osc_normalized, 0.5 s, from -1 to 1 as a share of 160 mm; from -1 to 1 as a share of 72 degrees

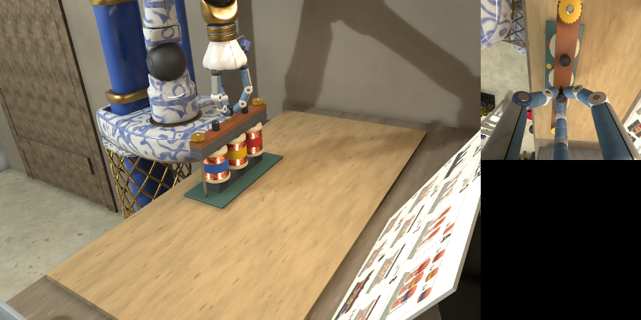R 405 -87 189, 0 -1 -100, 97 -25 0, 10, tips 0 -12 145, 11 6 146, -12 7 146. Base. Camera 1045 -655 498, -66 60 -46, 70 71 -9

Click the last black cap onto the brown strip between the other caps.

[0.001, 0.009, -0.072, 0.000, 0.000, 0.000, 0.87, 0.000, 0.000, 0.000, 0.000, 0.000, 0.000, 0.000, 0.000, 0.000, 0.000, 0.000, 0.000]
